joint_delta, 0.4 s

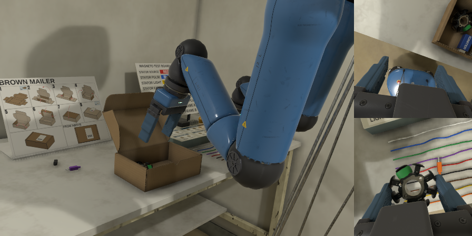R joints 38 9 94 7 -85 -24, 477 -495 104, 33 -10 -94, -25 -97 2, 83. L joints -32 3 124 -14 -111 24, 439 48 221, 34 4 -94, -1 -100 -5, 90. Torso joints 765. Base. Camera -35 731 467, 51 -83 -23, -84 -54 9

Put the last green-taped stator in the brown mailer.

R351445605446465644490 L500499501500500500500 B500500500
